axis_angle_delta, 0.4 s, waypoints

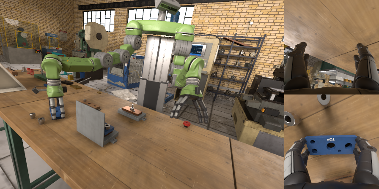R 648 -386 17, 0 0 -100, -57 -82 0, 126, tips 18 -73 146, 18 69 148, -18 69 148, -18 -72 146. L 589 290 130, 46 9 -88, -41 90 -13, 126, tips 18 75 147, 18 -75 147, -18 -74 147, -18 74 146. Base. Camera 1145 196 375, -93 -22 -30, -27 95 13

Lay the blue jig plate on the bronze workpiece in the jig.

right position: -0.3 0.8 6.4; rotation: 0.00 0.00 -1.00 14.6; gripper: 11.1; thumb: 0.0 2.3 0.4; index: 0.0 -4.6 0.4; middle: 0.0 -4.5 0.3; ring: 0.0 4.9 0.4
left position: 0.0 0.0 0.0; thumb: 0.0 0.0 0.0; index: 0.0 0.0 0.0; middle: 0.0 0.1 0.0; ring: 0.0 0.0 0.0
base: 0.0 0.0 0.0
